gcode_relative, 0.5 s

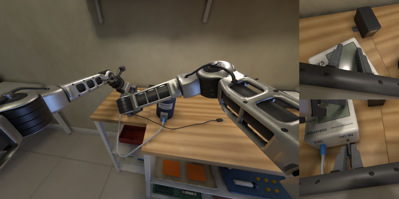R 575 -17 36, 74 -12 -66, -16 -99 1, 12. L 694 -26 75, 48 -56 -67, -76 -65 0, 32. Base. Head -12 35. Camera 123 -17 400, 80 -16 -58, -20 -98 0

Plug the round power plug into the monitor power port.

T1 G91 G1 X10.2 Y-2.3 Z0.1 A0.0 B0.0 C0.0 S0.4
T2 G91 G1 X-1.9 Y0.0 Z0.0
